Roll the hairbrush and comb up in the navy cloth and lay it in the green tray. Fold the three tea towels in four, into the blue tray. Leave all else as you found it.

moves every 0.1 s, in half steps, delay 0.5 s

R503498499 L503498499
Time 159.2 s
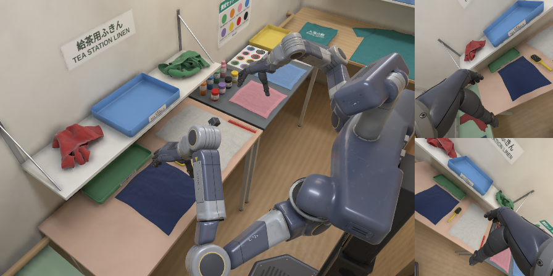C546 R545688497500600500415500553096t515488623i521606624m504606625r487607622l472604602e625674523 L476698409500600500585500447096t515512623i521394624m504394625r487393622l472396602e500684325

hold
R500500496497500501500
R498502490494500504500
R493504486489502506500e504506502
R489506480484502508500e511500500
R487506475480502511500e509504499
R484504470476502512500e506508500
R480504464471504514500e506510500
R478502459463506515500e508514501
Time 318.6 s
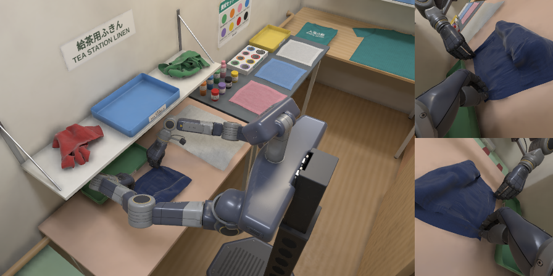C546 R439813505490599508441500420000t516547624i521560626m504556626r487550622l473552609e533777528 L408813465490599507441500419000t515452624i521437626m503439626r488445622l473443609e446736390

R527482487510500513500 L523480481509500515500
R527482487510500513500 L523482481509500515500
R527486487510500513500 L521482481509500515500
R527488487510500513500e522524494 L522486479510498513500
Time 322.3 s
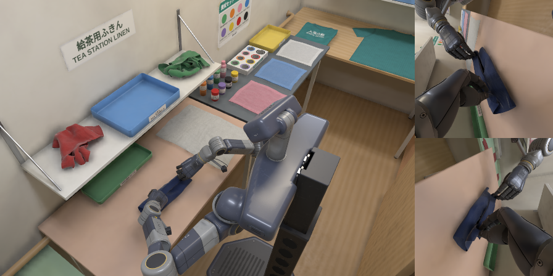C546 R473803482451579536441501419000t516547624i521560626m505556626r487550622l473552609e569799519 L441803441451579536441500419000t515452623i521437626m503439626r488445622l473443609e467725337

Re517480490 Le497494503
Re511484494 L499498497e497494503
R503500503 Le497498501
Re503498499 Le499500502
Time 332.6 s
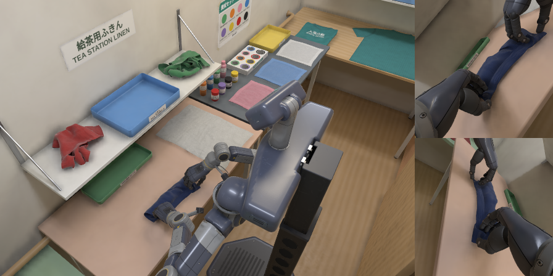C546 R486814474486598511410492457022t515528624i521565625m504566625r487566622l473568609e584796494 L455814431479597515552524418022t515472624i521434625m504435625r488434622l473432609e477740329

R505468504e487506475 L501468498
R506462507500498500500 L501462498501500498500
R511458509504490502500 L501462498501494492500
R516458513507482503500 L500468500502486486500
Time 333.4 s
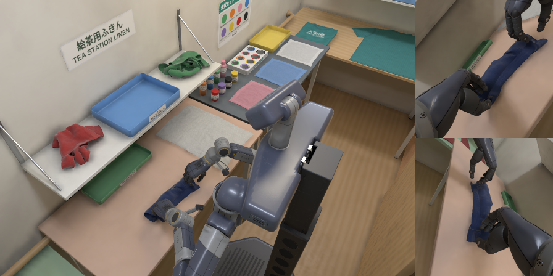C546 R487804475485598512412492452022t515528624i521565625m504566625r487566622l473568609e581797491 L455805431483597515556522420022t515472624i521434625m504435625r488434622l473432609e483741326

R534472523507482503500 L498484504502488486500
R535476525507484503500 L498486506501488487500
R535480525506484500500 L497490507501488487500
R534482527506484500500 L497492507501490487500
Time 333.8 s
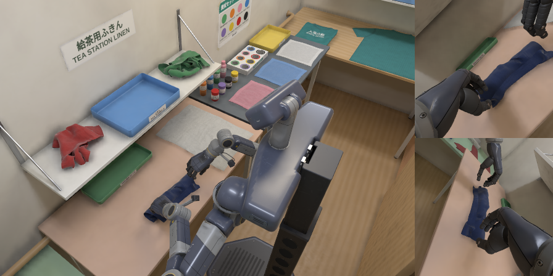C546 R492796480481597516421494439022t515528624i521565625m504566625r487566622l473568609e579795501 L455800432494599515566515427022t515472624i521434625m504435625r488434622l473432609e477735328

R536484528506486502500 L497492507500490489500
R537486526506486502500 L499494508500490489500
R534490523504488500500 L501496509502492490500
R530492521504490500500 L499496508501492492500
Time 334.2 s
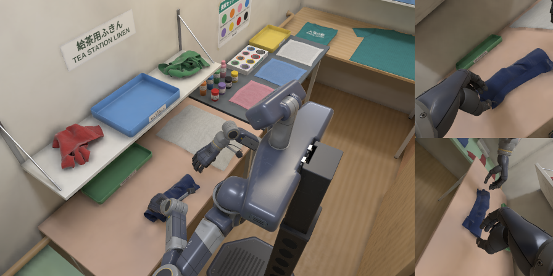C546 R498791485477596518429496430022t515528624i521565625m504566625r487566622l473568609e582793505 L454798433502599515573509432022t515472624i521434625m504435625r488434622l473432609e474732330

R523496518504492502500 L500498506500494494500
R516498513502494501500
hold
L502498501
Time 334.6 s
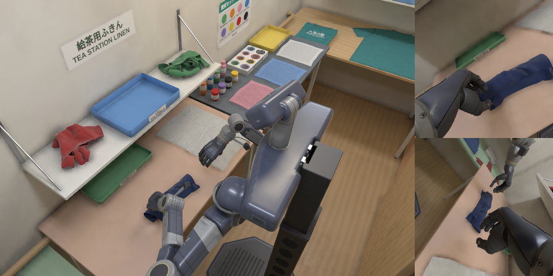C546 R506788491474594520437499422022t515528624i521565625m504566625r487566622l473568609e587792506 L454796435510598516579502438022t515472624i521434625m504435625r488434622l473432609e471731333

hold
hold
hold
R502498496e503496508
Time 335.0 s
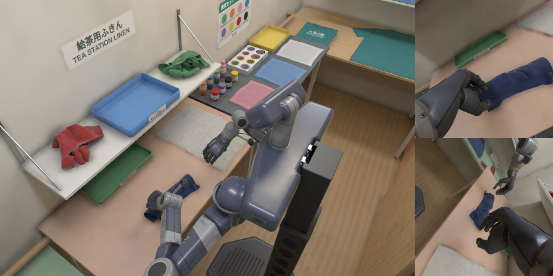C546 R508788493472594520440499420022t515528624i521565625m504566625r487566622l473568609e589792505 L454796436512598517580500440022t515472624i521434625m504435625r488434622l473432609e470731334

R499498491497498501500e502496510
R494496482492496503500e501496509
R490492472487494505500e502496512
R487488462482492508500e503492514
R487484453477490508500e504492517
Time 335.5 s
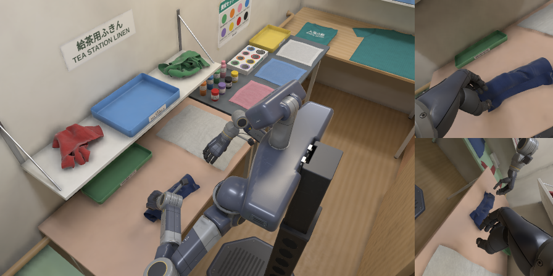C546 R508788493473594520440499420022t515528624i521565625m504566625r487566622l473568609e589792506 L453796436512598517580500440022t515472624i521434625m504435625r488434622l473432609e469731334

R485480446473488508500e502490520
R487476438467488506500e503488525
R488472435459490505500e505484526
R491466432454492502500e506482526
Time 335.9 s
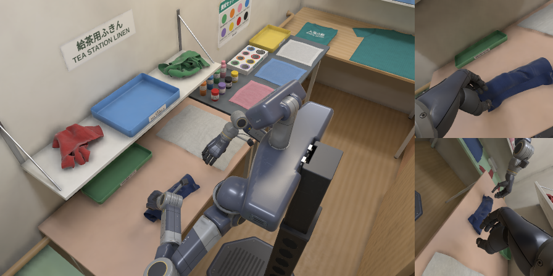C546 R506787488469594512443492418022t515528624i521565625m504566625r487566622l473568609e590791509 L453796436512598517580500440022t515472624i521434625m504435625r488434622l473432609e469731334

R493460432449494498500e505480530
R494454437445496492500e502478531
R491452444439500486500e502476533
R486448455436506482500e503474536
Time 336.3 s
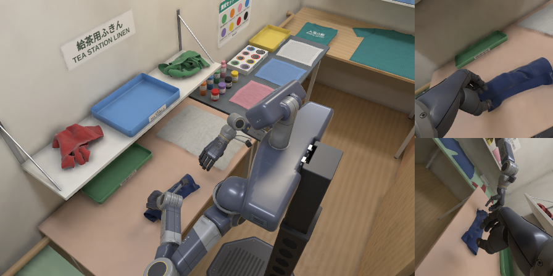C546 R502782474465593488451471418022t515528624i521565625m504566625r487566622l473568609e590788514 L453796436512598517580500440022t515472624i521434625m504435625r488434622l473432609e469731334

R479448472434512477500e503472536
R469452487434518471500e501470535
R457458504435524469500e497470533
R449466520441530469500e496470531
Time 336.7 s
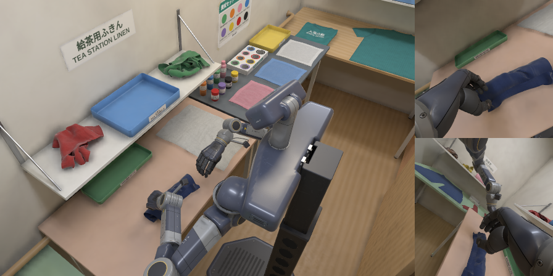C546 R500772459469581451452442434022t515528624i521565625m504566625r487566622l473568609e591782522 L454796436512598517580500440022t515472624i521434625m504435625r488434622l473432609e469731334

R441478534449536470500e492472529
R439486544459542474500e489474526
R440494551468544478500e489476521
R446500553478546480500
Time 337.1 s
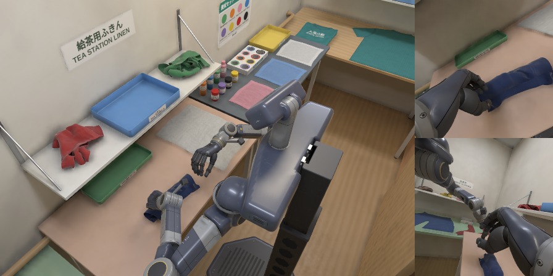C546 R493759453475550417431430479022t515528624i521565625m504566625r487566622l473568609e590775530 L453796436512598517580500440022t515472624i521434625m504435625r488434622l473432609e469731334

R455506553490546483500e483482515
R464508550498544484500e482488512
R475516546506542481500e480488511
R485524541512538477500e480488511
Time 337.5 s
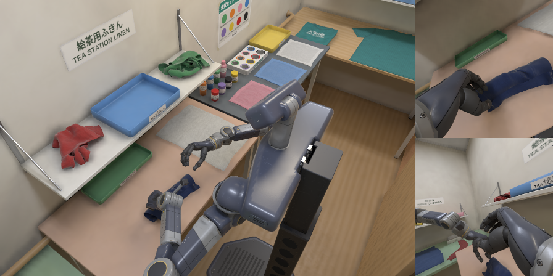C546 R480755461460530413419444518022t515528624i521565625m504566625r487566622l473568609e588769536 L453796436512598517580500440022t515472624i521434625m504435625r488434622l473432609e470731334

R497530538515532474500e481490509
R508536534519528471500e481490509
R516542528519524469500e479490509
R525546523520520467500e479490509
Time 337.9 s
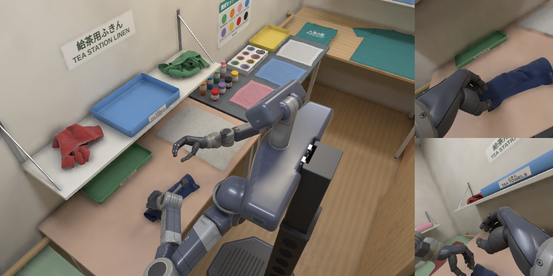C546 R469757473437532429424457548022t515528624i521565625m504566625r487566622l473568609e585765539 L453796436512598517580500440022t515472624i521434625m504435625r488434622l473432609e470731334

R533548520521514465500e482488508
R539546516522510463500e482488508
R544544514522508463500e480490507
R545540512519504465500e482492506
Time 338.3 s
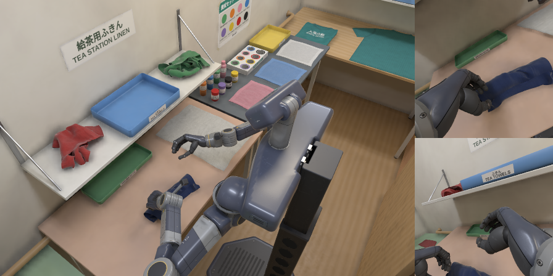C546 R469766481432553449428466561022t515528624i521565625m504566625r487566622l473568609e581763541 L453796436512598517580500440022t515472624i521434625m504435625r488434622l473432609e470731334

R546534510517502468500e485492505
R544528508516500472500e487492505
R543524505515498474500e488492504
R539520505514498477500e490494502
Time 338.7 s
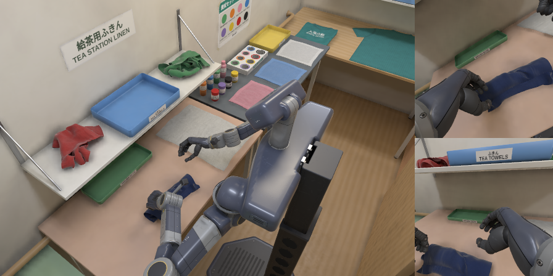C546 R477777486445576466427476564022t515528624i521565625m504566625r487566622l473568609e577761543 L453796436512598517580500440022t515472624i521434625m504435625r488434622l473432609e470731334

R531514504511498483500e490496502
R524510504508498486500e493498501
R516506502506498490500
R510502502
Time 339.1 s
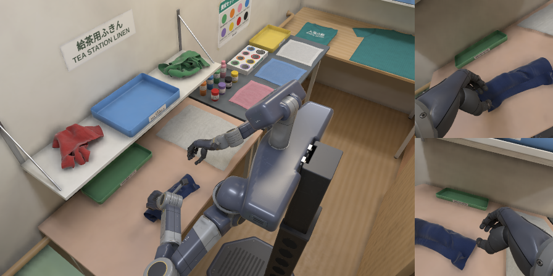C546 R487785489464591477423485562022t515528624i521565625m504566625r487566622l473568609e575760543 L453796436512598517580500440022t515472624i521434625m504435625r488434622l473432609e470731334

R504500500
R503500499
hold
hold
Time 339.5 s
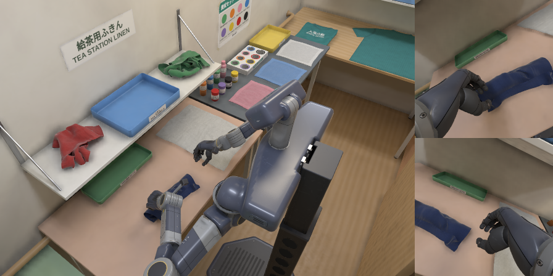C546 R494789490477596484420491560022t515528624i521565625m504566625r487566622l473568609e573759544 L453796436512598517580500440022t515472624i521434625m504435625r488434622l473432609e470731334

hold
R497500497498500499500t500498500i500503500m500502500r500503500l500503500 L500500500501500498500t500502500i500498500m500498500r500498500l500498500
R490502492t500489500i500511500m500511500r500511500l500511500 Lt500511500i500490500m500490500r500490500l500489500
R486504488498502499500t500481500i500519500m500519500r500515500l500519500 L501500503t500519500i500482500m500485500r500483500l500481500
R481506483496502500500t500476500i500524500m500518501r500519501l500522498 L500500504503500499500t500524500i500477500m500479500r500477500l500480499
R479508483t500482500i500517500m500517500r500516500l500515497 L500500504t500520500i500480500m500481500r500481500l500485498
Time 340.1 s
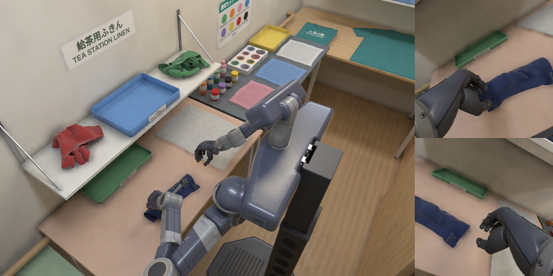C546 R495789490478596485420491560022t515528624i521565625m504566625r487566622l473568609e574759544 L453796436512598517580500440022t515472624i521434625m504435625r488434622l473432609e470731334

R479508483496500500500r500512499 L500500504503500499500m500486500r500487499e494492504
R481508483r500506499 L499500508503500499500l500496498e491492507
R481510483496500498500 L499502508501500498500i500499500r500498500l500497499e492504510
R480512485496502498500 L498502510501502498500
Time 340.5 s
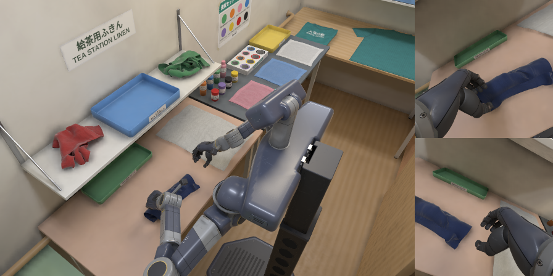C546 R492790488478596483421493560051t515514624i521580625m504580625r487579622l472584610e569761542 L453797436513598517580500440049t515485624i521420626m504422626r487421622l472417609e469731334

R480512485496502500500 L500502511503502499500
R480512485 L500502511503500499500
R480512485497500501500e482504492 L500502511503500497500
R481514488496502500500e482502492 L497504512
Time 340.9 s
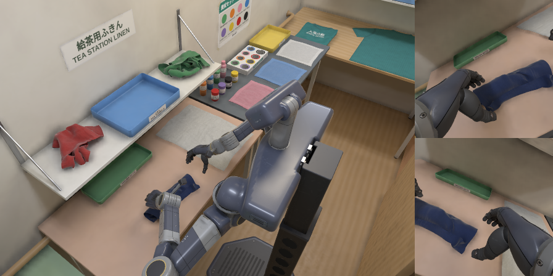C546 R487792484478596480421495560078t515500624i521593625m504593625r487593621l472595607e563763540 L453797438514597519580500440082t515502624i521405626m504405626r487404621l473406608e468730335

R481514488 L497508514503502499500
R480516490497502501500 L498510514
R480516490496502500500 L498510516
R483518489 L497512518501502498500
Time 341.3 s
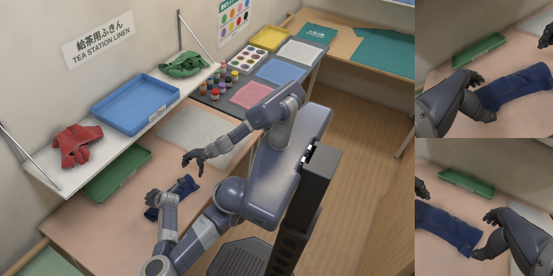C546 R482795481479595478421497561078t515500624i521593625m504593625r487594621l472595607e558765538 L452798440516597520579500439082t515502624i521404626m504405626r487404622l472404607e467732336

R485518489 L497514518503502499500
R485516494498502499500 L498514516
R487514495497502501500 L498512514
R492512494497500501500 L499508513500502500500
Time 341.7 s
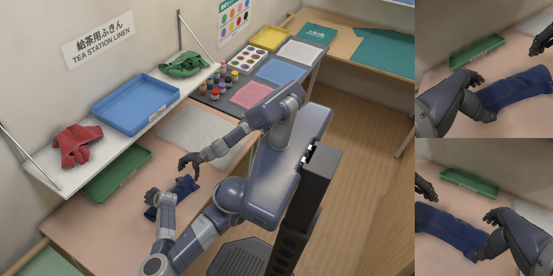C546 R477798478478595476422498563078t515500624i521593625m504593625r487594621l472595607e555767535 L451800444517596522579500438082t515502624i521404626m504405626r487404622l472404607e465734339

R495508496 L501504509
L500502504
L502500501
hold
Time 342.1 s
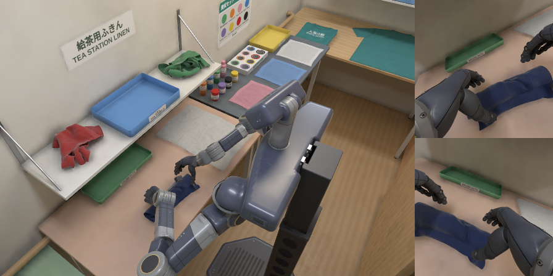C546 R473802476479594474423500563078t515500624i521593625m504593625r487594621l472595607e553769533 L450803447518596522578500438082t515502624i521404626m504405626r487404622l472404607e463738342

hold
R502504501 L502502501
R502508501 L502508501
R502514501 L502512501
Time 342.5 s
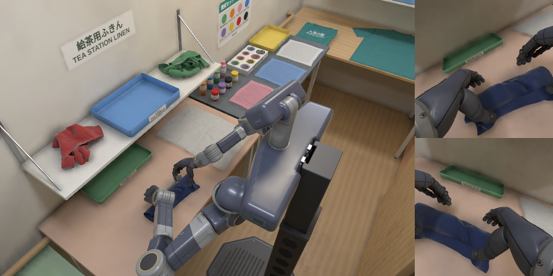C546 R471804476479594473422500563078t515500624i521593625m504593625r487594621l472595607e553769533 L450804449519596522578500437082t515502624i521404626m504405626r487404622l472404607e462738343

R502516501500502500500 L502516501502500501500
R499518502e503500499 L502518501
R500518500e504500502 L501518498
R502518501e504504500 L502518501
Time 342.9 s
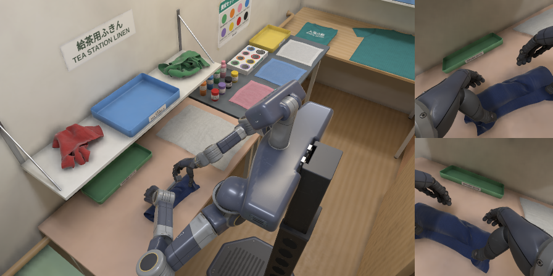C546 R471805476479594473422500563078t515500624i521593625m504593625r487594621l472595607e553770532 L450805449519596522578500437082t515502624i521404626m504405626r487404622l472404607e462739344

R502518501 L502518501
R502516501 L502516501
R502514501 L502514501
R502510501 L502510501
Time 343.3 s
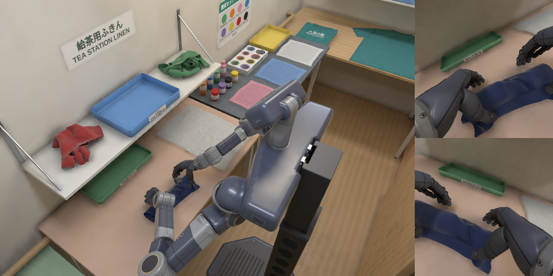C546 R471809476479594473423500564078t515500624i521593625m504593625r487594621l472595607e554770532 L449809449518596523578500437082t515502624i521404626m504405626r487404622l472404607e463742343

R502506501 L500506500
hold
hold
hold
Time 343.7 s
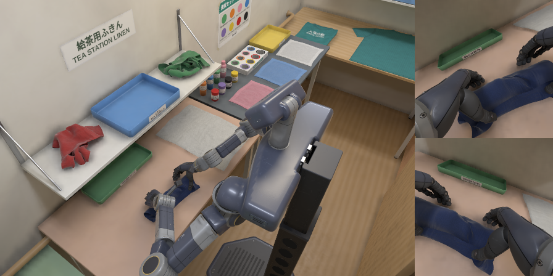C546 R471813476479594473423500564078t515500624i521593625m504593625r487594621l472595607e555772531 L449813449518596523578500437082t515502624i521404626m504405626r487404622l472404607e464746344

hold
R502494501 L504492502e492486503
R500488500 L504486502e490482502
R501484498 L502484501500502500500e493484501
R503484499 L502484501
hold
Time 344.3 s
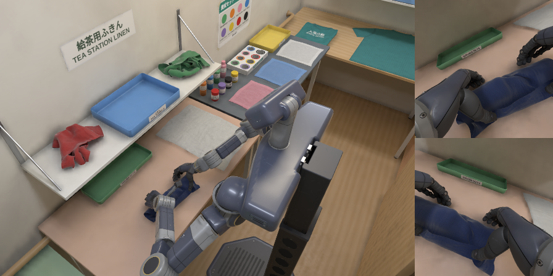C546 R471814476479594473423500564078t515500624i521593625m504593625r487594621l472595607e555772531 L449814449518596523578500437082t515502624i521404626m504405626r487404622l472404607e464746344

R502496501 L504496500
hold
hold
R502500501501498503500t500505500i500495500m500496500r500495500l500491502 Lt500495500i500503500m500504500r500504500l500504502
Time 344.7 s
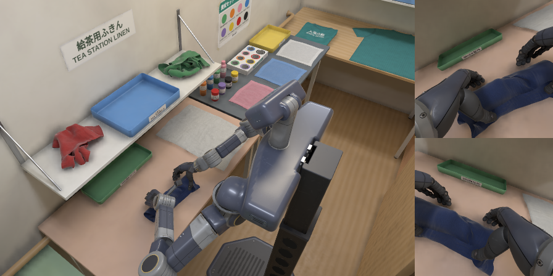C546 R471811476478594473423500564078t515500624i521593625m504593625r487594621l472595607e555771532 L449811450519595523577500436082t515502624i521404626m504405626r487404622l472404607e463743344

Rt500513500i500487500m500488500r500488500l500490502 L500500500i500504500
R502498501500500500500m500488500r500488500l500491501 Lt500495500i500504500m500504500r500504500l500504502
Rt500507500i500497500m500498500r500494500l500498500 L500498500t500496500i500504500m500505500r500504500l500503501
Rt500501500i500498500m500498500r500498500l500498500 Li500504500r500504500
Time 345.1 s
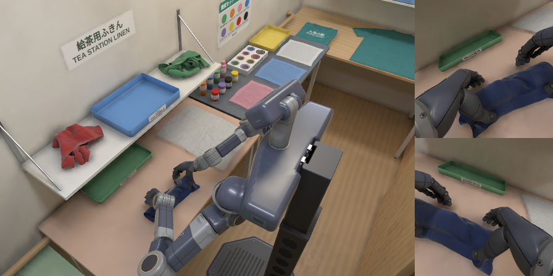C546 R471810476479594473423500564078t515500624i521593625m504593625r487594621l472595607e554771532 L449810450519596523577500436082t515502624i521404626m504405626r487404622l472404607e463742344

Rt500503500i500497500m500498500r500499500l500499500 Lt500497500i500501500m500500499
Rt501513499i500491500m500494500 L500500500t500490500i500504500m500502499
R502500501t500503500i500498500m500499500 L499500502t500497500i500501500m500501500
Rt500497500i500503500m499500500 L501498503498498499500t500502500i500501500
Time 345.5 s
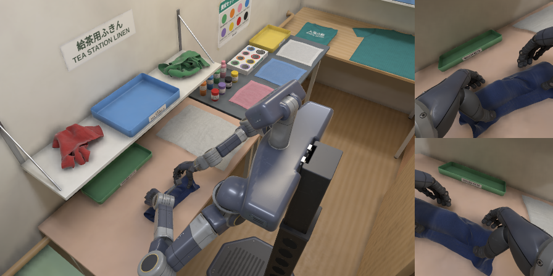C546 R471810476478594474423500563055t515512624i521581625m504583625r487582621l472584609e555771532 L449810450519595523577500436071t515496624i521409626m504410626r488409622l472410609e463742344

R501498503m500501500 L502498501
hold
hold
hold
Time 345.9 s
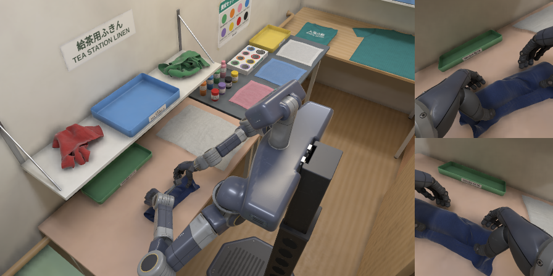C546 R471810476478594474423500563044t515519624i521576625m504580625r487581621l472583609e555771532 L449810450519595523577500436062t515490624i521413626m504412625r488412622l473412610e462742344

R501502498 L500500500
R501504498 L502504501
R503506499 L503506499
R503506499 L503506499501500503500
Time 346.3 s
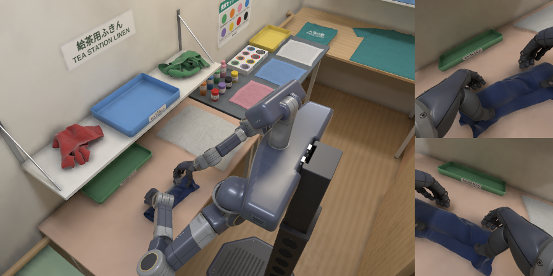C546 R470810477478594474423500563052t515513624i521581625m504580625r487581621l472583609e555771532 L448810450519596522578499437065t515493624i521413626m504413625r488412622l473412610e462742345

R502506501 L503506499
R502508501500498500500 L502508501
R502508501 L502506501
R503506499 L502506501
hold
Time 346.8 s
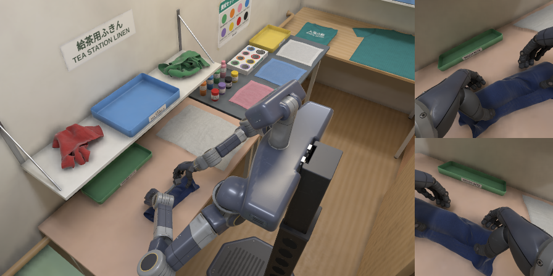C546 R470812476478594474423500563052t515513624i521581625m504580625r487581621l472583609e555772532 L448811450519596522578500437065t515493624i521413626m504413625r488412622l473412610e463744345

R503502499 L503502499
hold
hold
hold
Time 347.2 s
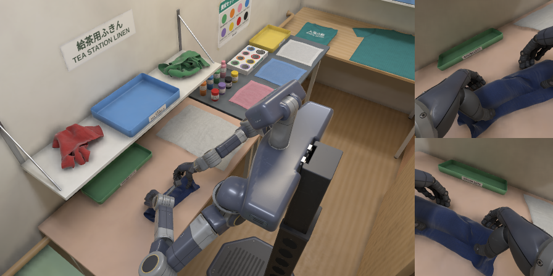C546 R470813476479594474422500563052t515513624i521581625m504580625r487581621l472583609e556772531 L448813450518596523578500437066t515494624i521413626m504413625r488412622l473412610e463745345

Rt500506500i500495500m500495500r500495500l500494500 Lt500495500i500504500m500505500r500505500l500502500
Ll500502500
Ri500495500m500495500r500495500l500495500 Lt500495500i500504500m500505500r500505500l500501499
Rt500504500i500495500m500495500r500495500l500494500 Lt500495500i500504500m500505500r500505500l499498499
